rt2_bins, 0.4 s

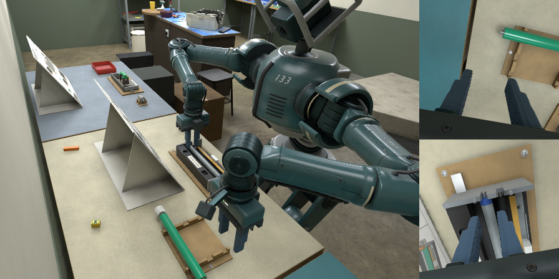R 313 -151 69, 1 0 -100, -98 -18 -1, 22. L 400 358 168, 0 -1 -100, 18 -98 1, 44. Base. Camera 614 715 657, -33 -78 -53, -93 36 5

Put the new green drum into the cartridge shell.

0 142 176 154 124 128 128 162 128 128 128 128 128 128 153 128 128 128
